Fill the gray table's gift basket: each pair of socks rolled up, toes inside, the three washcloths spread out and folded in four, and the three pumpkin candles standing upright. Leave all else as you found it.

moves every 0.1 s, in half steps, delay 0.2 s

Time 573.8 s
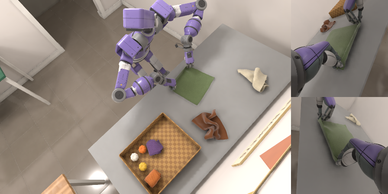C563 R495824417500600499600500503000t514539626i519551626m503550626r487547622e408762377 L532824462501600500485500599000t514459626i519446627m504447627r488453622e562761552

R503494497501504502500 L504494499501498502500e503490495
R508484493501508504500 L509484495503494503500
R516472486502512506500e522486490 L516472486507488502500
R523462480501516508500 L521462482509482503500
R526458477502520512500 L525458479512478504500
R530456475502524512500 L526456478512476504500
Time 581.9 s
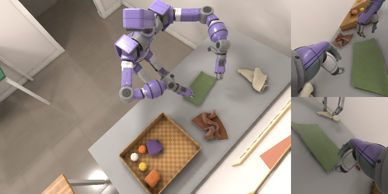C563 R522814390507600499597493477038t515520624i521574625m504574625r487575622e425753372 L575797416494599492514509599031t515476624i521430625m504430625r488430622e569750516

R486508513500480494500 L489484491485536501500e496510482
R486508515498480494500 L489484491488534502500
R488508515499482496500 L489486491490532501500
R489506512501484496500 L491490492490528501500
R492504507501488496500 L494492494492520501500
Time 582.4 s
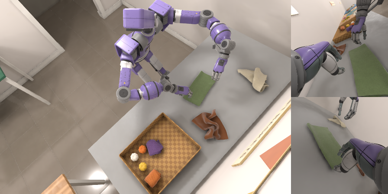C563 R519816394513599500599487496038t515520624i521574625m504574625r487575622e419754373 L572793413488598482544521587031t515476624i521430625m504430625r488430622e568754511

R495504504499492498500 L497496497496512501500
L497498499
L500500500500502500500
R500500500
hold
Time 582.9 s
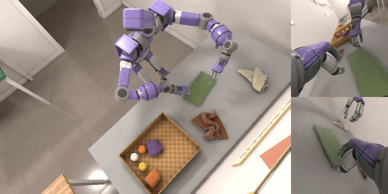C563 R518817396515599500599485504038t515520624i521574625m504574625r487575622e417754373 L571791412485597479555526579031t515476624i521430625m504430625r488430622e566755507

R499502498t500498500i500501500m500501500r500501500
R503518491501500502500
R505534484
R506538485501502502500 L500500500
R502532493t501501500r500499500
R502528499501500502500i500499500m500499500
R501522502t500503500i500498500m500497500r500497500
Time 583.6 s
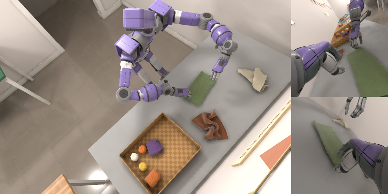C563 R518822393514599501599486503041t514519624i521575625m504575625r487575622e419755373 L571791412485597479555525579031t515476624i521430625m504430625r488430622e566755507

R502514499500500500500t500503500i500499500m500499500
R502506499499500496500t500509499i500496500m500498500r500495500
Rt500503500i500496500m500496500r500497500
R500502500501500497500t500503500i500498500m500498500r500496500
R500502500501500497500t501509498i500494499m500496499r500496500
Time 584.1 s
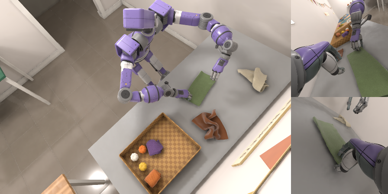C563 R519827393514599501599486503034t515523624i521573625m504573625r487572622e420758374 L571791412485597479555525579031t515476624i521430625m504430625r488430622e567755507

R500502500501500496500t502518495i500490498m500494498r500496500
R498502501t502518494i499489497m500493498
R497502499499500496500t501512496i499491498m500494499r500497500
R497502499500500494500t500507499i500494499m500495500r500497500
Rt500505499r500497500
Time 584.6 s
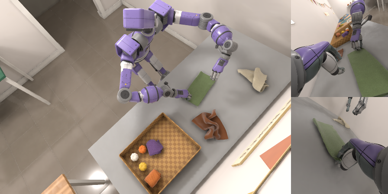C563 R519827393517599501598483503008t517541620i521562623m504566624r487566622e419759374 L571791412485597479555525579031t515476624i521430625m504430625r488430622e567755507

R498502501501500496500t500507498i500494498m500495499r500497500
R498502501501500496500t500508497i500493498m500495499r500496500
R498502501500500494500i500492498
Rm501495499
R497502499501500496500t500509497i499492498r500498500
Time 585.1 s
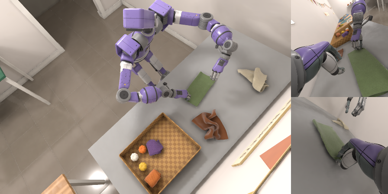C563 R519827393521598501598479503003t517543620i521560624m504562624r487561622e416760375 L571791412485597479555525579031t515476624i521430625m504430625r488430622e567755507

R497502499501500496500m501495499
Rt500510496i499491497m500495498r500498500
Rm500494498
hold
hold
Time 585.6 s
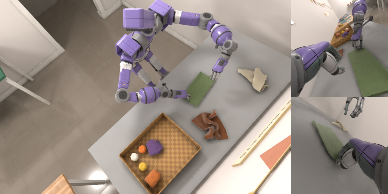C563 R518827393525597501597475504002t517543621i521560624m504561625r487558622e414761375 L571791412485597479555525579031t515476624i521430625m504430625r488430622e567755507

Rt500511496r500499500
R500500500i500490497
R500498500
R500496500m500494498
R502492499r500499500 L499500498
R502486499501498502500i499489497 L497500497
R504478501499496504500t500512495e510474492 L494500494
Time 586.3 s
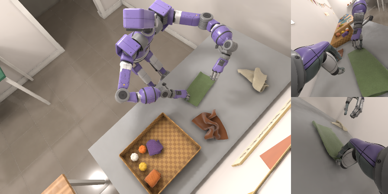C563 R518827393525597501597475503002t517543621i521560625m504560625r487556622e414761375 L571791412485597479555525579031t515476624i521430625m504430625r488430622e567755507

R506472500499494504500m501494498r500499500 L492500490
R506466500498490507500t500513495i500489496 L491502486498502501500
R506462500498488507500r500499500 L488504483497502503500
R506454500498484507500t500514495m500494498r500499500 L484508478495502504500
R506452500498482507500 L482512472493504504500
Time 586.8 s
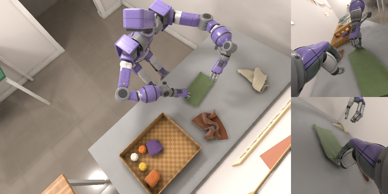C563 R519820393521598502597479509001t517542622i521559625m504558625r487555622e417755374 L569791410485596479556526579031t515476624i521430625m504430625r488430622e566756505

R508448499498480507500t500514494r500499500 L481514468492506507500
R508448499499480509500i499488496m500493497 L480514467492506507500
R508448499499478509500t500514494r500499500e518470498 L480514467492504507500
R509446501498478507500e518470498 L478514467491504505500
R508448499500480506500t500515494i499487495 L482512470491504505500
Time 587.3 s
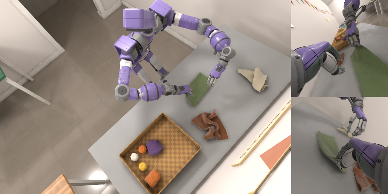C563 R521807393514599503596486525001t518543622i521559625m504558625r487554622e420745372 L564794402479594474557534575031t515476624i521430625m504430625r488430622e563760499

R507456502500482506500r500499500 L482514472492504507500
R505464503499486504500i500487495 L486506477493504504500
R503476501499490503500 L490508484
R502488499 L496504493498500501500e498496494
Rm501493497
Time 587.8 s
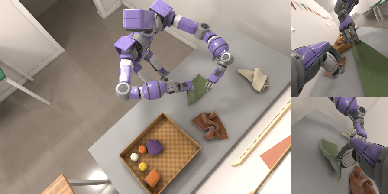C563 R522796393509600504591490540000t518543623i521559626m504557625r487553622e424740372 L559797395473591468558542570031t515476624i521430625m504430625r488430622e560764492

R500500500501500502500
hold
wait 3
L501500502
R503500503 L503500503 B500499499
R506500506 L507500508 B501498498
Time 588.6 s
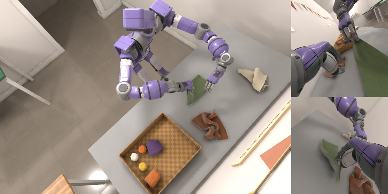C563 R522795393508600504590491542000t518543623i521559626m505557625r487552622e425740372 L559797394473591468558542570031t515476624i521430625m504430625r488430622e559763491

R508500512500498500500 L509500514 B501497496
R511500515500496500500 L513500519500498500500 B501496494
R517500520 L517500524500496500500 B502494492
R520500523500496500500 L518498528500496500500 B502493490
R523500526500496500500 L522500533500496500500 B503492488
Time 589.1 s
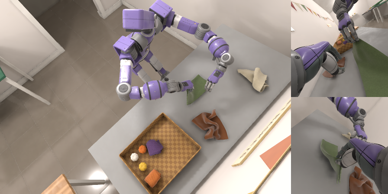C563 R523795394508600504590491542000t518543623i521559626m505557625r487552622e425740371 L559797395473591468558542569031t515476624i521430625m504430625r488430622e560764492

R525500532499494498500 L525500538500494500500 B503491487
R527500537499494498500 L530500545500494500500 B503490486
R531500540500494500500e543488502 L531500547500494500500 B503489484
R533500542500494500500 L532500550501494502500 B503487482
R538500544500492500500 L536500556501492502500e517496556 B504486481
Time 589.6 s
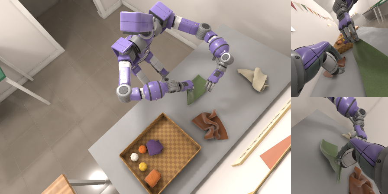C563 R523795394508600504590491542000t518543623i521559626m505557625r487552622e426739368 L559797395473591467558542570031t515476624i521430625m504430625r488430622e562765493

R539500548502492499500 L539502559500492500500e516496560 B504486481
R541498552500492500500 L541500560500492500500e514496561 B505486480
R544500555500492500500 L541500566500492500500 B505485478
R543500553499490498500 L541500566500492500500 B505484478
R544500555499490498500e556494511 L545500569500492500500 B505483477
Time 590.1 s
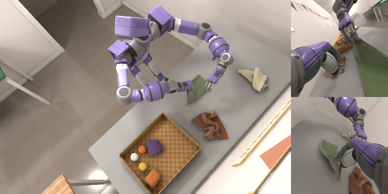C563 R523795394508600504590491542000t518543623i521559626m505557625r487552622e427737363 L559797394473591467558542570031t515476624i521430625m504430625r488430622e562765493

R544500555500492500500e564490514 L544500568501492502500 B504483477
R548500560500492500500 L547498571500490500500 B505483476
R546500561500490500500 L545502571502490499500e503490565 B505484476
R546498556499490498500 L545500569500492500500e501486561 B505484476
R547500558500490500500 L547502571501492502500e500486561 B505483476
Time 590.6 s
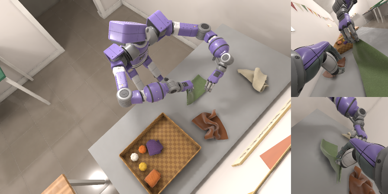C563 R522795393508600504591491542000t518543623i521559626m505557625r487552622e428736359 L559797394473591467558543570031t515476624i521430625m504430625r488430622e561764492

R544502557500492500500 L545502569501492502500 B505483477
R547498558500490500500 L545500571500490500500 B505483477
R544500555502490499500 L541500566500492500500 B504484477
R543500553501492497500 L543500566500492500500 B504484478
R541500554499492498500e553496524 L543500564502492499500 B505485478
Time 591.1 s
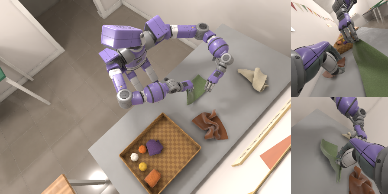C563 R522795393508600504590492542000t518543623i521559626m505557625r487552622e428736357 L559797394473590467558543569031t515476624i521430625m504430625r488430622e557761490

R540500550500492500500 L539500559502492499500 B505485480
R539500546500492500500 L538500555500492500500 B504486481
R536500545500494500500 L537500553500492500500 B504487482
R533498542499494498500 L532498552500494500500 B504488483
R529500537499494498500 L530502545501496502500 B503489485
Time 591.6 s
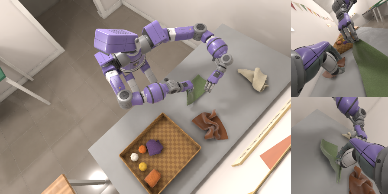C563 R522795393508600504590491542000t518543623i521559626m505557625r487552622e428737357 L559797394473591468558542569031t515476624i521430625m504430625r488430622e552758487

R528500533500494500500 L529502541500496500500 B503490486
R525498532 L523500537500494500500 B503491487
R522500526500496500500e529496518 L521498531 B502492489
R518502521 L517502526502496499500 B502494491
R514500516499496498500 L514500523 B501495492
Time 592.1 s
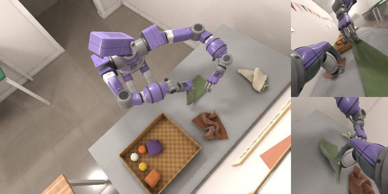C563 R522795393508600504591491541000t518543623i521559626m505557625r487552622e427738358 L559797393473590467558543569031t515476624i521430625m504430625r488430622e548754483

R511498513 L512500517500498500500 B501496494
R507500508 L508500512 B501497496
R504500505 L504500505
hold
R503500501
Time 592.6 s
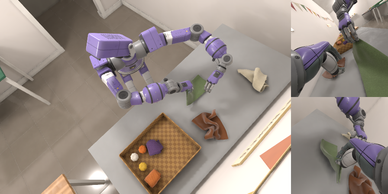C563 R522795393509600504591491541000t518543623i521559626m505557625r487552622e426738358 L558797393473591468559542569031t515476624i521430625m504430625r488430622e546753481

hold
hold
hold
R500500500497498499500 L499500498500502500500
R501500502495494497500e502512499 L497500497501506497500
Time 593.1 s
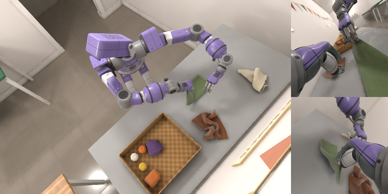C563 R522795393509600504591491541000t518543623i521559626m505557625r487552622e427738358 L559797393473591468559542569031t515476624i521430625m504430625r488430622e546753481

R499500503492488496500e497524497 L493502492501510497500
R498500501488484496500e497528497 L492502488503514497500
R498498501483480493500e499526498 L489502485503518495500
R499500504482476491500 L486504484504520494500
R499500504480474492500 L486502484504520494500
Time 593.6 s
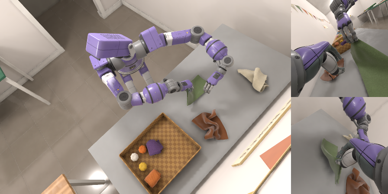C563 R522795393512599498586491550000t518543623i521559626m505557625r487552622e426742358 L557798391472592471565540564031t515476624i521430625m504430625r488430622e547755478

R497500503480474492500 L486502484504522494500
R497500503481474494500 L486504484504522494500
R497500503481474494500 L485504482504522494500
R499500504482476491500 L485502482504522494500
R499500504482476491500 L486502484504522492500
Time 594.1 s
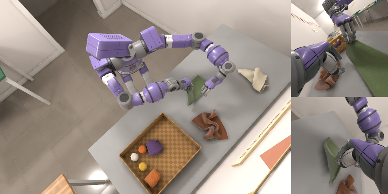C563 R522795393521597484572496570000t518543623i521559626m505557625r487552622e427744358 L553798388472594480578534552031t515476624i521430625m504430625r488430622e548759468

R499500503480474492500 L484502484504520492500
R497500503480474492500 L484502484504520494500
R497500503483478493500 L486504484503518495500
R498502501487482494500e500494500 L489502487503516495500
R498502501491486497500 L492502490503512497500
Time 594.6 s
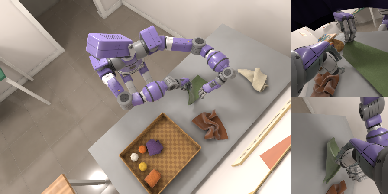C563 R522795394533591474554504584000t519543622i521559626m505557625r487552622e427744358 L550799384474596489589528537031t515476624i521430625m504430625r488430622e547760457

R498500501493490498500 L496502493502508499500
L497502497500504500500
hold
hold
hold
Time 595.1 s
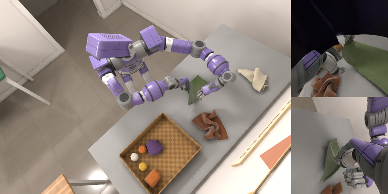C563 R522795394538588471546509588000t519543622i521559626m505557625r487552622e427743358 L548800382475597492592526530031t515476624i521430625m504430625r488430622e546760451

L494500496501504497500t500498500i500501500m500501500r500501500
L488500489501508496500t501494499i500504499m500502499
L477500480501514491500t500498500i500501500m500501500
L468500475502520487500t500501500
R500500500 L463498470503524484500t500503501
L462498469503526484500
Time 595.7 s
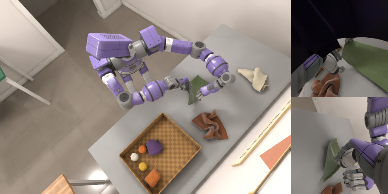C563 R522795394538588471547509588000t519543622i521559626m505557625r487552622e427743358 L546800380478597494594523525026t515472624i521432625m504431625r488431622e546760448

L460500469502528482500e490488457
L460502469501528483500
L458504476501526485500
L456510481499524485500
L456514488499524485500
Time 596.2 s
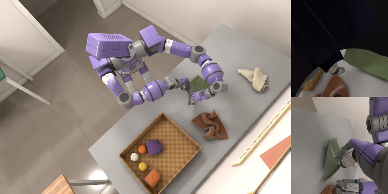C563 R522795394537588471547509588000t519543622i521559626m505557625r487552622e427743358 L536800372492600499600508502029t515475625i521431625m504431625r488431622e543758438

L455518492497524486500
L461520496498522488500
L466520499498518488500
L480520505499512492500
L491520510499508496500
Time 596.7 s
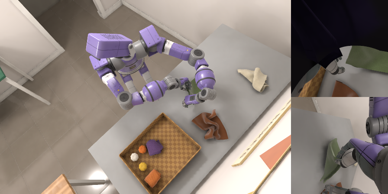C563 R522795394538588471547509588000t519543622i521559626m505557625r487552622e427743358 L526804369505600499598495481029t515475625i521431625m504431625r488431622e541760433

L503520514
L507518515
L510516516
L510518516
L510518516
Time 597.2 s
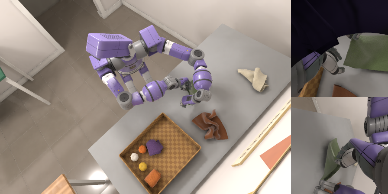C563 R522795394538588471547509588000t519543622i521559626m505557625r487552622e427743358 L524809371509600497596491474029t515475625i521431625m504431625r488431622e541762435

L509516514
L508512510
L504508507
L503504503
hold
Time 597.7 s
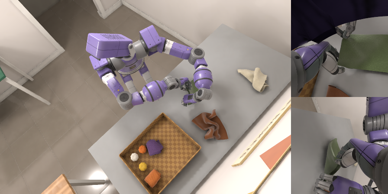C563 R522795394538588471547509588000t519543622i521559626m505557625r487552622e427743358 L526813375509600497596491474029t515475625i521431625m504431625r488431622e542763438

hold
Lt500496500i500502500m500503500r500503500
Lt500494500i500505500m500505500r500505500
Lm500505500r500505500
Lt500495500i500505500m500505500r500506500
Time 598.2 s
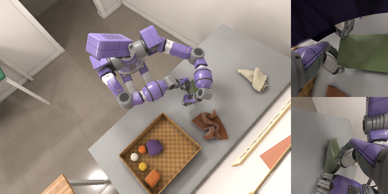C563 R522795394538588471547509588000t519543622i521559626m505557625r487552622e427743358 L526813375509600497596491474026t515473625i521432625m504433625r488432622e542763439

Lt500495500i500505500m500505500r500506500
Lt500495500i500505500m500505500r500506500
Lt500495500i500505500m500505500r500506500
Lt500495500i500505500m500505500r500506500
Lt500495500i500505500m500505500r500506500
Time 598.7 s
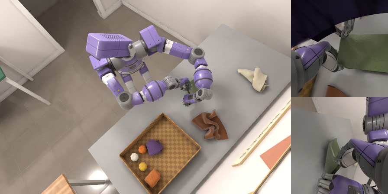C563 R522795394538588471547509588000t519543622i521559626m505557625r487552622e427743358 L526813375509600497596491474010t515465625i521440625m504441625r488442622e542763439

Lt500494500i500506500m500506500r500506500
Lt500493499i500507499m500506499r500506500
Lt500493499i500508499m500507499r500505499
Lt500495498m500508498
Lt501484495i499509497m501505497
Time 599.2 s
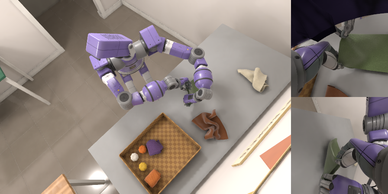C563 R522795394538588471547509588000t519543622i521559626m505557625r487552622e427743358 L526813375509600497596491474003t515464626i521445627m504446627r487451622e542763439

Lt502473490i499515494m501507495
Lt503465486i498518492m501509495
Li498518492m501510495
Lt501468486
Li492517493
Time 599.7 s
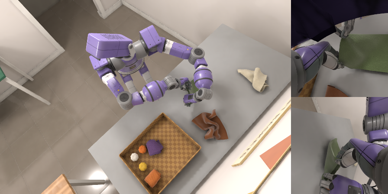C563 R522795394538588471547509588000t519543622i521559626m505557625r487552622e427743358 L526813375509600497596491474000t517462626i527447626m503451625r487453621e542763439

hold
Li496519492
hold
hold
hold
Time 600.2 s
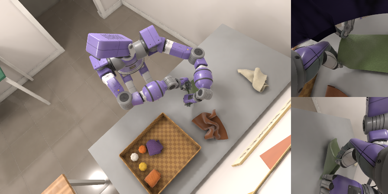C563 R522795394538588471547509588000t519543622i521559626m505557625r487552622e427743358 L526813375509600498596491474000t514459625i516443627m504453624r487453621e542763439

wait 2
R500500500502502499500 L500498500500496500500
R497502499 L502496499500490500500
R495504497506504500500 L505494496500484500500e504492507
R494504496509506501500 L508490493500478500500
R493506492511508502500 L511486490500472500500
R491508492514510504500 L511486490500468500500
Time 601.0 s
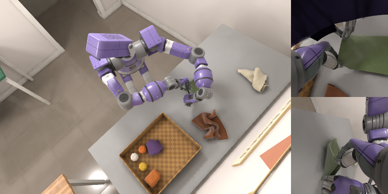C563 R521795394537589473549506587000t519543622i521559626m505557625r487552622e425745357 L527812375509600498598491482000t514459625i517443627m504453624r487453621e543762440

R491508492514510504500 L511486488500466500500
R491506492514510504500 L511486488500466500500
R490506489514510504500 L509484489500466500500
R487508487513512502500 L506484485500466500500
R487508486513512502500 L502486482501464497500
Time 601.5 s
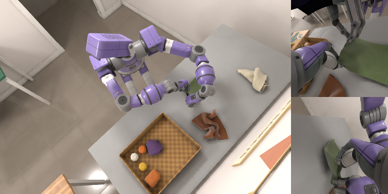C563 R519797392533592480555498583000t519543622i521559626m505557625r487552622e423747356 L530809372509600501599491508000t514459625i517443627m504453624r487453621e544761442

R487508481513512502500 L500486481501466496500e504488505
R487508479511510502500 L497486480501466496500e504486501
R486508477511510501500 L497488480503466495500
R486508477511512501500 L497488478503466495500
R485508475513512500500 L496488476501466496500
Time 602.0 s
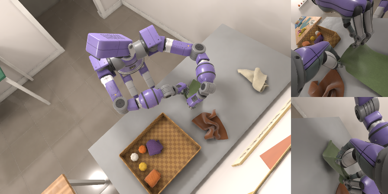C563 R516799388529595488563490577000t518543622i521559626m505557625r487552622e418751353 L530805368511599505592488538000t514459625i517443627m504453624r487453621e545759444

R482508477511510502500 L494488475501470496500
R478506474509508503500 L489490474501472496500
R475504470507506502500e469502489 L482492470501478497500
R468504468506504500500 L473494465501486497500
R462504462 L465496459499492498500
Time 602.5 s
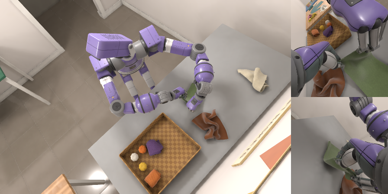C563 R511801382527596494571484569000t518543623i521559626m505556625r487552622e411755351 L529802362512599510577484562000t514459625i517443627m504453624r487453621e545758442

R457502460 L462498456
R454502458501500502500 L460498457
R454500458 L457498455
R454502458e455500492 L457500455
R454502458e458500493 L457500455
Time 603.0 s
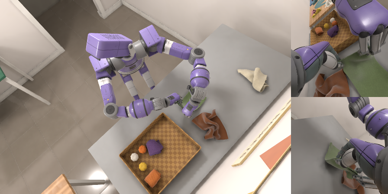C563 R502801372528596496572482567000t518543623i521559626m505556625r487552622e400756348 L520802352513599512572483567000t515459625i517443627m504453624r487453621e541758433

R456502458e458502495 L457500455e475492451
R454502458e459504497 L457500455
R454502458 L457500455500500500500
R455502460 L458498457
R455502460 L458500457
